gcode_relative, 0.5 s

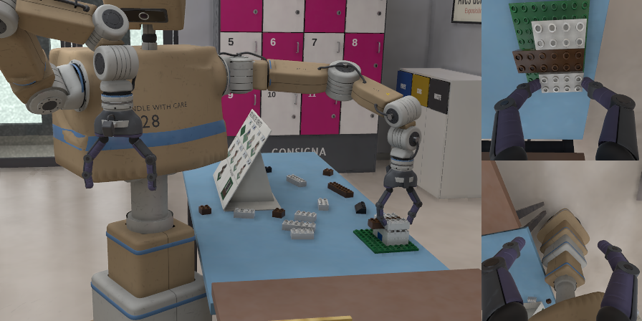R 309 -240 296, 0 0 -100, -69 -73 0, 110, tips 0 -63 146, 0 63 146. L 406 546 74, 0 0 -100, 47 88 -1, 56, tips 0 36 145, 0 -37 146. Base. Camera 1333 -766 629, -75 61 -24, 63 78 1

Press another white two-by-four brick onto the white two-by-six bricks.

T1 G91 G1 X-0.2 Y-0.7 Z-0.1 A0.0 B0.0 C0.0 S109.5
T2 G91 G1 X-0.2 Y-1.0 Z-12.3 A0.0 B0.0 C0.0 S41.9
